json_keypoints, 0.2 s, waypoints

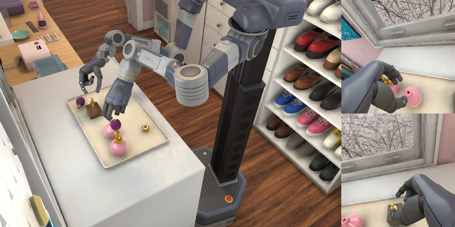R 590 -14 115, 11 73 -67, 99 -13 2, 17, tips 15 24 124, 15 69 126, 6 44 74, -10 40 66, -21 39 60. L 539 147 133, 17 -13 -98, -60 -80 0, 35, tips 15 -22 125, 24 -72 126, 6 -71 125, -10 -40 66, -21 -39 59. Base. Camera 623 983 936, -25 -67 -70, -95 32 3
{"right": {"points": [576.6, -102.3, 195.3, 571.2, -11.8, 114.5, 607.9, -16.6, 115.2], "thumb": [14.6, 24.2, 124.3], "index": [15.5, 68.9, 125.5], "middle": [6.1, 43.7, 74.1], "ring": [-9.7, 40.2, 66.3], "little": [-21.4, 39.0, 59.9]}, "left": {"points": [518.7, 162.4, 249.9, 522.0, 125.6, 132.5, 555.0, 169.1, 132.5], "thumb": [15.1, -22.0, 124.6], "index": [23.8, -71.9, 125.5], "middle": [6.0, -71.4, 125.3], "ring": [-9.9, -40.1, 65.6], "little": [-21.3, -38.8, 59.2]}, "base": [0.0, 0.0, 0.000]}

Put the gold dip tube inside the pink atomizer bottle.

{"right": {"points": [578.8, -97.1, 180.0, 573.0, -6.6, 99.2, 610.4, -11.4, 99.9], "thumb": [14.4, 23.4, 124.2], "index": [15.4, 69.2, 125.6], "middle": [6.0, 43.9, 73.3], "ring": [-9.7, 40.4, 65.7], "little": [-21.2, 39.0, 60.0]}, "left": {"points": [522.0, 160.5, 225.6, 525.2, 123.8, 108.2, 558.2, 167.2, 108.1], "thumb": [15.3, -21.8, 124.6], "index": [23.8, -71.6, 125.4], "middle": [5.9, -71.5, 125.4], "ring": [-9.9, -40.3, 65.5], "little": [-20.9, -39.1, 59.4]}}
